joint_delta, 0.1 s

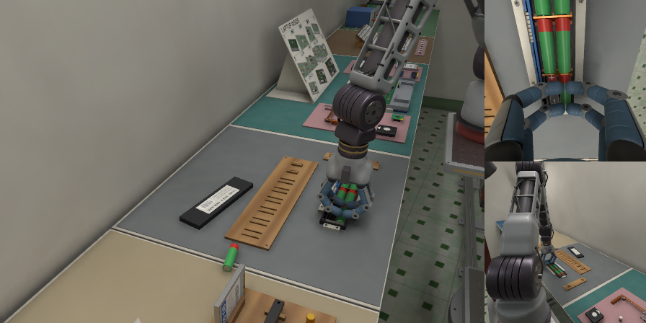R joints -56 40 113 0 27 -124, 573 424 21, 1 1 -100, -100 1 -1, 2, tips 19 -9 130, 18 8 131, -18 8 131, -18 -8 131. Torso joints 408. Base. Camera 459 1222 583, 36 -80 -49, -91 -41 0

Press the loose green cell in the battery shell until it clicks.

R500502500500498500498t500504500i500496500m500496500r500504500 B500500500
